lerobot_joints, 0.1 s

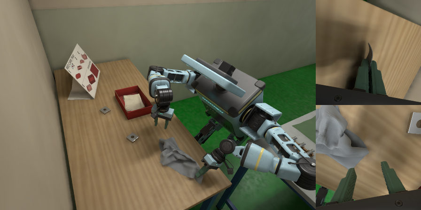R joints 140 18 -85 86 103 -100 34, 530 -51 940, 0 -1 -100, 60 -80 1, 47. L joints 145 66 -114 140 -129 66 -13, 498 253 835, 64 -8 -76, 76 -9 65, 3. Torso joints 269. Base. Camera 993 531 1688, -46 -62 -63, -83 55 6
{"right_j1.pos": 139.9, "right_j2.pos": 17.6, "right_j3.pos": -85.1, "right_j4.pos": 86.5, "right_j5.pos": 103.0, "right_j6.pos": -100.2, "right_j7.pos": 33.9, "right_grip.pos": 43, "left_j1.pos": 145.0, "left_j2.pos": 66.5, "left_j3.pos": -114.2, "left_j4.pos": 139.6, "left_j5.pos": -129.3, "left_j6.pos": 66.3, "left_j7.pos": -13.1, "left_grip.pos": 2, "t1.pos": 269.1, "forward.pos": 0.0, "left.pos": 0.0, "turn_left.pos": 0.0}

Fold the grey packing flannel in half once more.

{"right_j1.pos": 139.6, "right_j2.pos": 18.3, "right_j3.pos": -85.6, "right_j4.pos": 90.1, "right_j5.pos": 103.2, "right_j6.pos": -98.9, "right_j7.pos": 27.7, "right_grip.pos": 43, "left_j1.pos": 145.1, "left_j2.pos": 66.5, "left_j3.pos": -114.2, "left_j4.pos": 139.6, "left_j5.pos": -129.2, "left_j6.pos": 66.3, "left_j7.pos": -13.1, "left_grip.pos": 0, "t1.pos": 268.7, "forward.pos": 0.0, "left.pos": -0.1, "turn_left.pos": 0.0}
